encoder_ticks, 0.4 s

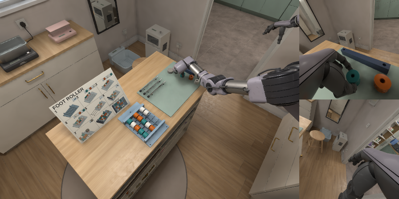R joints -30 114 127 40 -34 81, 488 -386 1201, 0 0 -100, 100 0 0, 96, tips 15 -12 123, 26 105 124, 5 106 125, -16 106 122, -40 102 103. L joints 38 -3 41 23 -47 -9, 657 150 894, -8 -35 -93, -99 11 4, 18, tips 14 -23 124, 22 -68 125, 5 -44 65, -12 -41 57, -27 -38 53. Torso joints 781. Base. Camera -110 738 1837, 54 -22 -81, -37 -93 0
1704,3344,3489,2500,1666,2969,96,15,-12,123,26,105,124,5,106,125,-16,106,122,-40,102,103,2480,2008,2514,2311,1516,1946,18,14,-23,124,22,-68,125,5,-44,65,-12,-41,57,-27,-38,53,781,0,0,2048

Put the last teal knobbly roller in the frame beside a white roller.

1704,3343,3489,2501,1666,2968,96,15,-12,123,26,105,124,5,106,125,-16,106,122,-40,102,103,2300,2027,2837,2152,1432,1886,3,17,-34,122,22,-57,122,5,-45,63,-12,-43,55,-27,-40,51,781,0,0,2048
